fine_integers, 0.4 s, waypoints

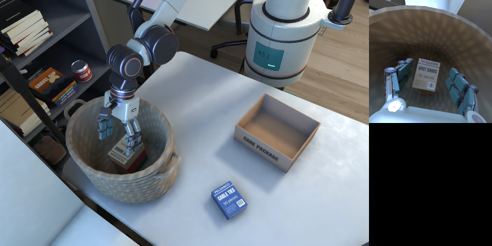R 866 -171 902, 44 0 -90, 0 -100 0, 94. Camera 1105 285 1616, -45 -37 -81, -56 83 -7
86561,-17064,90180,-30590,-12,-7022,9382

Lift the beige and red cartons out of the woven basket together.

87064,-16487,82276,-30609,126,-7019,9384
